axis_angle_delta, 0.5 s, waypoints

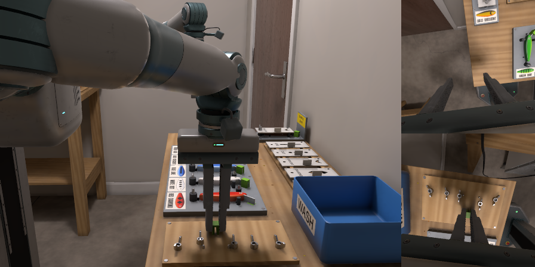R 475 -352 23, 0 0 -100, -100 1 0, 11. L 449 324 135, 0 0 -100, 2 -100 0, 80. Base. Camera 427 -909 350, 4 96 -28, 100 -4 0

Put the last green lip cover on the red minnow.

right position: 0.5 0.7 3.4; rotation: 0.00 0.01 1.00 5.7; gripper: 0.7
left position: 0.0 0.0 0.0; rotation: 0.13 -0.12 -0.98 0.6
base: 0.0 -0.1 0.0
